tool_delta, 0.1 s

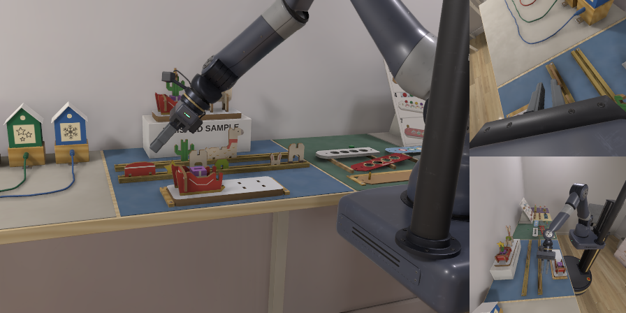R -174 281 1032, -65 75 -10, -12 3 99, 16. Base. Camera 371, 1 28 96, 100 -3 0

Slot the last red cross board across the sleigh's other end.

R501514507508495486500 B500500500
